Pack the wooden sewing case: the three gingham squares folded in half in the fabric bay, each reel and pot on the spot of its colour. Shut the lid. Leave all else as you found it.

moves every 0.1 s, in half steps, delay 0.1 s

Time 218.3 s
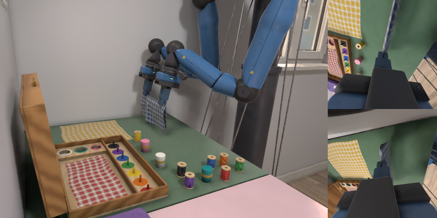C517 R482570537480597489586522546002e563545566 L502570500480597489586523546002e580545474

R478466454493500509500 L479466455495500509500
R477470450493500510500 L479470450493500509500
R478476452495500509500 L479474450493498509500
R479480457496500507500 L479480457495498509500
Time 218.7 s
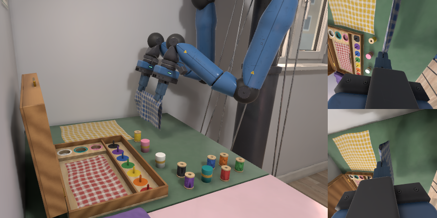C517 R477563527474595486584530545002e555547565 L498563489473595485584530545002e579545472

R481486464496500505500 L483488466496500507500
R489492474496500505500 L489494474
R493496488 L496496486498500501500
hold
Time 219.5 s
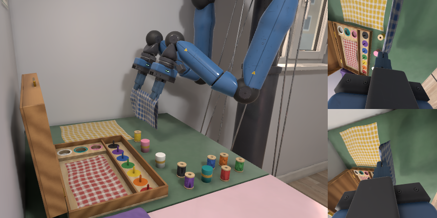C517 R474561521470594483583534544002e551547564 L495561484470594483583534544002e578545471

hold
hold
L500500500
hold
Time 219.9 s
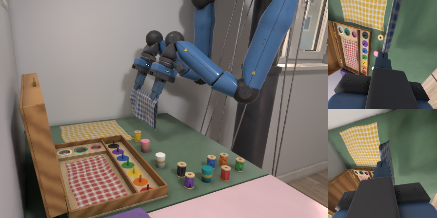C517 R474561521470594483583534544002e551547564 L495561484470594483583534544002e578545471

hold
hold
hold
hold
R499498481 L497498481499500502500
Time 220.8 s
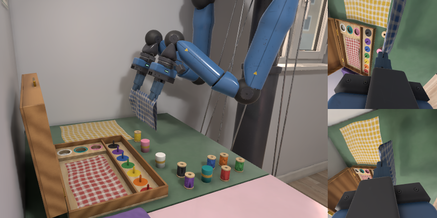C517 R473560511469594483583535544002e545547560 L493560474469593483582536544002e579546469

R486494417499498504500 L486492417
R486494417 L484494415497500503500
R486496417497500503500 L484496417497500503500
R484498417497500503500 L484496417497500503500
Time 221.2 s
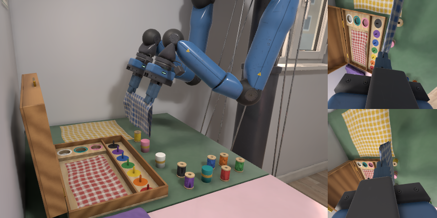C517 R470559493467593483581537544002e536546551 L490559455467593482581538544002e578546465

R484498415497500503500 L484498417497500503500
R484498415497500503500 L483500414496500505500
R484500415499500504500 L483500414
R483500414498500506500 L484500415499498504500
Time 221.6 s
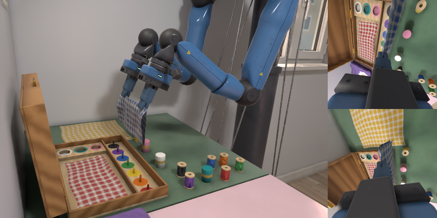C517 R467559474465592481581540544002e529543539 L486559436464591481581541543002e575545461

R483500414496498505500 L483500414496498505500
R480500415 L480500415
R477500419497500503500 L477500419497500503500
R472502422496500505500 L472500422496500505500
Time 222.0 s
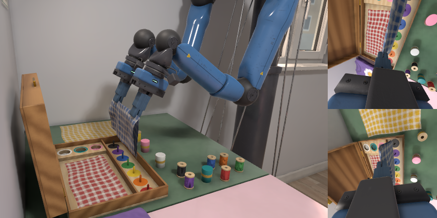C517 R462559455462590480579543544002e523538527 L482559417462590480579543543002e570543455

R469502425 L470500423
R463502425497500503500 L465500426497500503500
R457502424496500505500 L459502424496500505500
R453504422496500505500 L455506425
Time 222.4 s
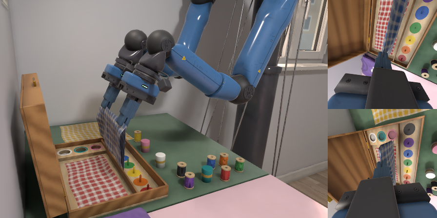C517 R455560438459589479578546543002e517530514 L475560400459589478578546542002e562539447

R450506426497500503500 L450506426499500504500
R444508434497498503500 L444506434496500505500
R440512446497500503500 L442510446496500505500
R445518460497500503500 L445518460
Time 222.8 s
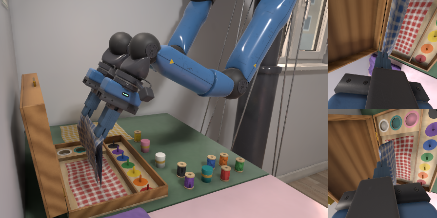C517 R444562422457588478577548542002e509517502 L463562384457587477577549541002e553532438

R450524471 L452522472
R461524483 L463522483
R474520491 L476520491
R487520496 L488520499
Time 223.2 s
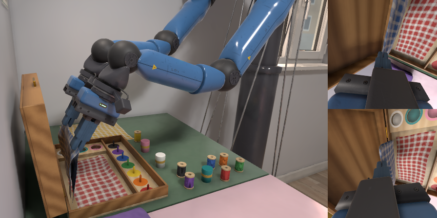C517 R434567416456587477576549542002e503505496 L454567378456587477576550541002e546526434

R496518501 L496520501
R499522502 L499524502
R501526502 L503526503
R510526507 L510524507
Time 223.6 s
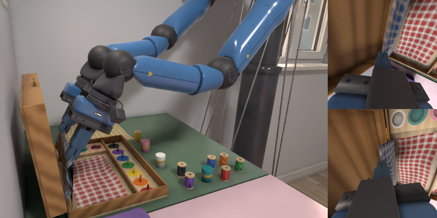C517 R433572416456587477576550542002e501502494 L453572378456587477576550541002e546526434

R520524512 L520522512
R527520514 L527520514
R531518515 L531520517
R529522516501500498500 L529520516
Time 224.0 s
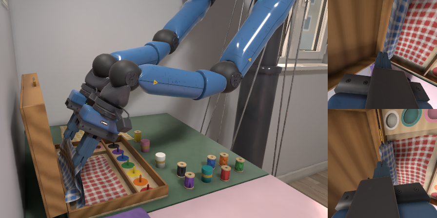C517 R438577418456587477576550542002e506511499 L458577380456587476576550541002e552531438

R525524515 L525522513502500499500
R523524513501500498500 L523524513503500497500
R523526513501500496500 L523526513501500496500
R523524513 L523526513
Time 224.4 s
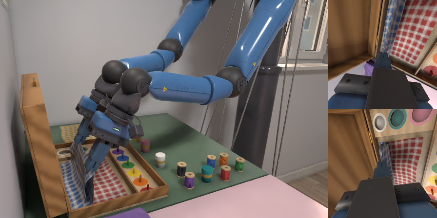C517 R443582421458588477577548542002e509517502 L463582384457588478577548542002e556534440

R525524513502500499500 L525524513501500498500
R525524513503500497500 L525522513501500496500
R523524513 L523524513503500497500
R523526515501500496500 L523526513503500497500
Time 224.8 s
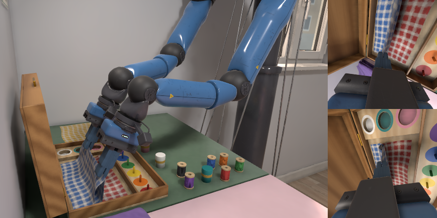C517 R448587424459589478578546543002e512520504 L468587386459588478578547542002e559536442

R523526513 L523526513
R523524513502500499500 L523524513501500498500
R525524513503500497500 L523524513501500496500
R522520510 L523522513
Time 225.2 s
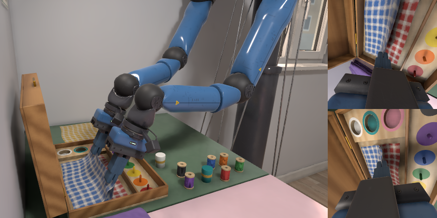C517 R454594427461590480579544543002e515524507 L474593389461590479579544543002e564539445

R520518512501500498500 L520518512501500498500
R514514508 L514514508
R509510505501500498500 L509508505501500498500
R505504504 L506504502
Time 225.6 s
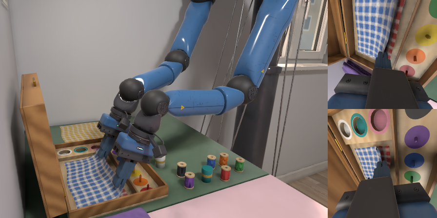C517 R458597429463591480579542543002e517526509 L477597391462590480580543543002e567540447

hold
hold
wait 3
L499498502
hold
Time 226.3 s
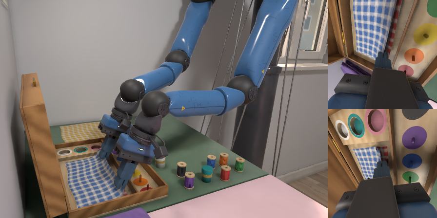C517 R458598429463591480580542544002e517527509 L478597392463591480580542543002e567540447

hold
hold
R500498500500500500513 L502500501500500500513
hold
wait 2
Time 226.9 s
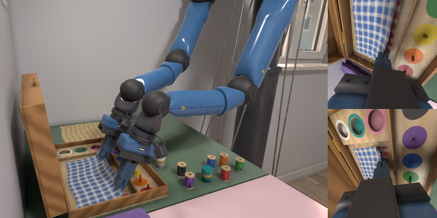C517 R458598429463591480580542544010e517527509 L478597392463591480580542543015e567541447

hold
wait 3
R502494501 L502494501
R503486503 L504486501
R505476504 L508478502
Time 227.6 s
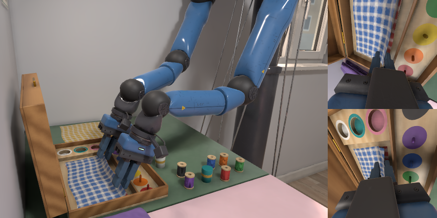C517 R458597429463591480580542544015e517527510 L478596392463591480580542543015e567541447

R509470505 L511472505
R512466510501500498500 L514468510502500499500
R512464516504500495500 L514466516504500495500
R509466519504500495500 L511468520504500493500
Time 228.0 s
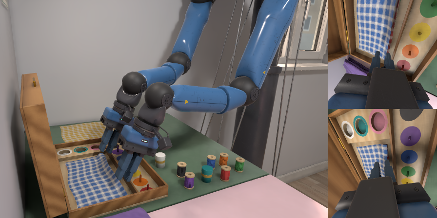C517 R460590431464591480580541544015e519530513 L481590393464591481580541543015e569542448

R509474521504500495500 L509472521504500493500
R507480519504500495500 L507478519
R506484516 L506484516501500496500
R503492511501500498500 L504490509
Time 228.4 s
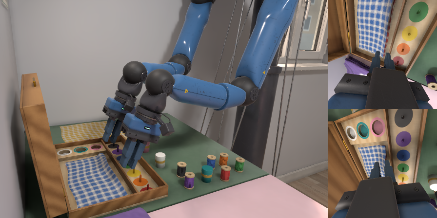C517 R462584435468593483582537545015e520532516 L483585398467593483582537544015e569542449

R503496505
R500498500
hold
hold
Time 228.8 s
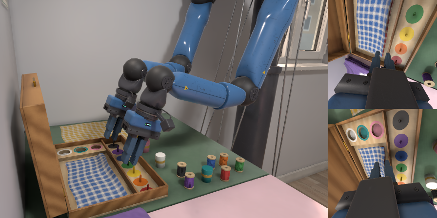C517 R462584436468593483582536545015e520532516 L483584398468593483582536544015e569542449

hold
R493498519501502498525 L493498519502500499525
R483498539504502495500 L483498539504500495500
R474500557504500493500 L471498558504500493500
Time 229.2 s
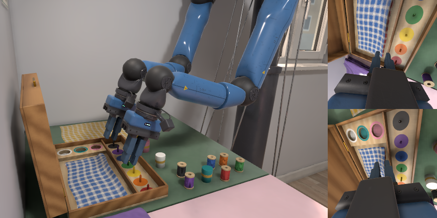C517 R461583439469594483583535544015e519533518 L482584401469594484582535545016e568541450

R468500570505500491500 L465498571505500491500
R463500579505500491500 L461498578505500491500
R460500582505500491500 L461498580505500491500
R460500582507500490500 L462498583505500489500
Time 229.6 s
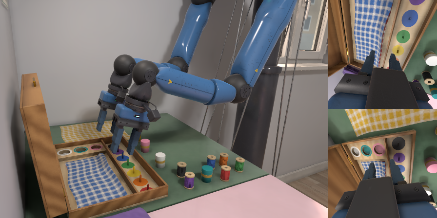C517 R454583454476596486585528545040e517536526 L474584417476596487585528546040e561539453

R460500582507500490500 L460498582505500489500
R460500582505500489500 L458500582507500491500
R460500582505500489500 L460500582507500491500
R461502580507500491500 L461502580507500490500
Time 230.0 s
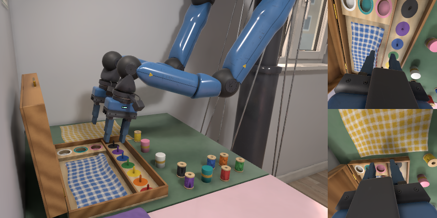C517 R445583473484598490586519547040e512537532 L465584435483598491586519547040e551535457

R461504580507500491500 L460502582507500490500
R460506582507500491500 L460506582505500491500
R458508582507502491500 L461508580505500491500
R459512580505502491500 L459510580507500491500
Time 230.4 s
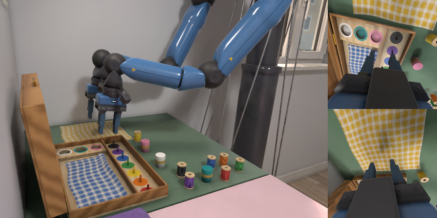C517 R436585491491599495587511547040e507536537 L456585453491599495587511548040e539527462

R459514578505500491500 L459512580507500491500
R464514571507500491500 L463514573504500493500
R468512562506500493500 L468512562504500493500
R476508547504500495500 L477508545504500495500
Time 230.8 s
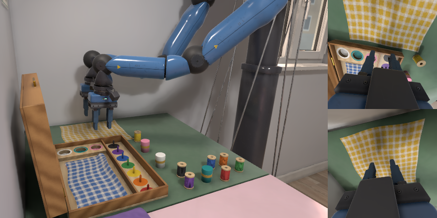C517 R427588507497600499588503547040e501534541 L447588470498600498588503548040e526514468

R483506531501500496500 L485504531503500497500
R492502514 L494502515
L499500504
R502498501502500501500 L502500501
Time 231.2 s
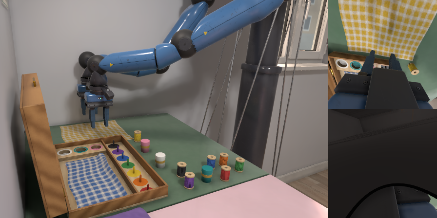C517 R424589513500600499588500547040e498533542 L444589475500600500588500548040e520507470

hold
R500500500 L500500500
R500510500e500510500 L500510500e502512501
R500526500e500526500 L500526500e502530499
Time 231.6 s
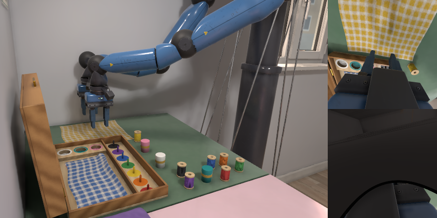C517 R424589513500600500588500547040e498533542 L444589475500600500588500548040e521508470

R502540501e500540500 L500540500e500540500
R501544498e500544500 L500546500e498540499
R501542498e500542500 L500542500e500542500
R500532500e500538500 L500532500e502542499
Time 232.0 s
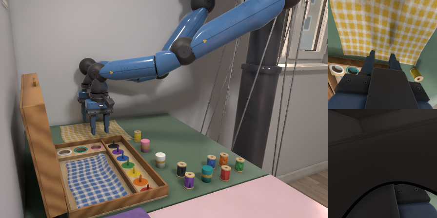C517 R424598513500600500588500547040e498543542 L444598475500600500588500548040e520517470

R500516500e500520500 L500516500e502526499
hold
R502498501
hold
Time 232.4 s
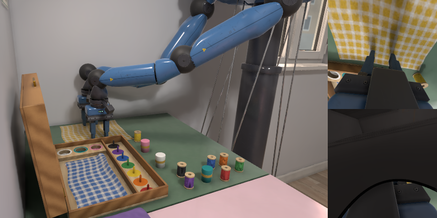C517 R424601513500600500588500547040e498545542 L444601475500600500588500548040e521520470

hold
R498506499 L502504501
R498510499 L502508501
R498510499 L502510501
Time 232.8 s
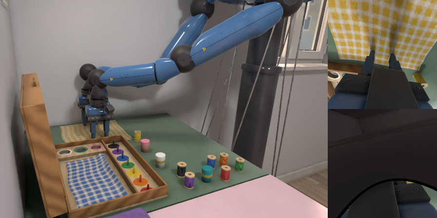C517 R424602513500600500588500547040e498545542 L444602475500600500588500548040e521520470

R498508499 L500508500
L502506501
hold
hold
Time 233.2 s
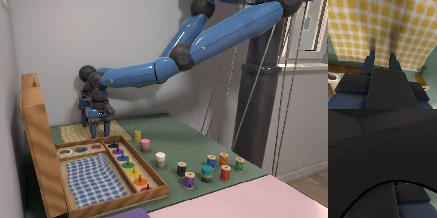C517 R424603513500600500588500547040e498545542 L444603475500600500588500548040e520519470

R500504500500500500490 L500504500500500500490
R500508500500500500490 L500506500500500500490
R500508500500500500490 L500506500500500500490
R500508500500500500490
R500508500500500500490 L500508500
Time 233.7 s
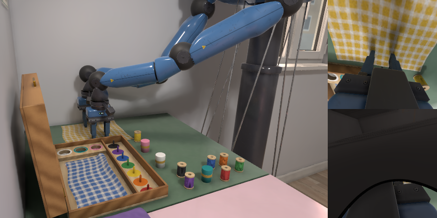C517 R424603513500600500588500547031e498545542 L445603475500600500588500548037e519518471

R500510500500500500490 L500508500500500500490
R500508500500500500490 L500506500500500500490
L500506500500500500490
hold
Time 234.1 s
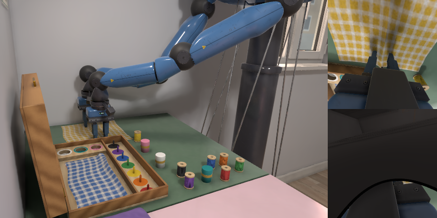C517 R424603513500600500588500547031e498545542 L445603475500600500588500548030e520518471

L500508500500500500490
L500506500500500500490
R498508499500500500490 L498506499500500500492
R498510499500500500490 L499506498500500500494
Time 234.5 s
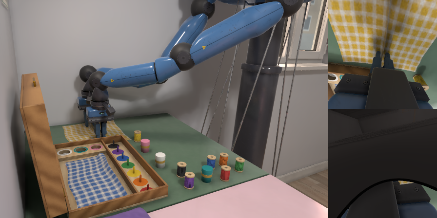C517 R424603513500600500588500547015e498545542 L445603476500600500588500548007e520518471

R498508499500500500493
R500508500500500500494
L500508500
hold
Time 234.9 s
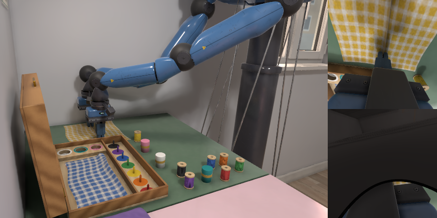C517 R424603513500600500588500547004e498545542 L445603476500600500588500548002e520518471

hold
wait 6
L501506498
hold
L501508498
